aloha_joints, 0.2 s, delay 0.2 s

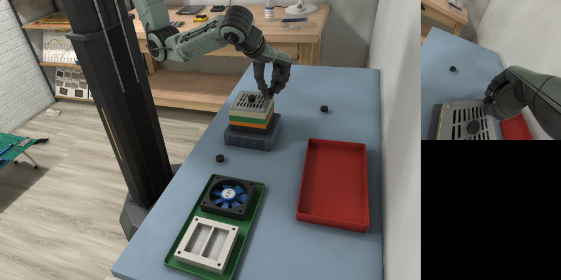R joints 16 12 103 37 -103 -66, 552 -5 152, 0 0 -100, 46 89 0, 18, tips 19 37 149, 31 75 150, 8 73 150, -14 52 67. Torso joints 770. Camera 876 -818 623, -46 66 -60, 86 50 -12
[0.275, 0.209, 1.790, 0.646, -1.790, -1.158, 0.16, 0.019, 0.037, 0.149, 0.031, 0.075, 0.150, 0.008, 0.073, 0.150, -0.014, 0.052, 0.067, 0.770]

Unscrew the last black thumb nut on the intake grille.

[0.247, 0.110, 1.920, 0.516, -1.623, -0.833, 0.19, 0.019, 0.035, 0.149, 0.031, 0.078, 0.150, 0.008, 0.077, 0.150, -0.014, 0.051, 0.068, 0.770]
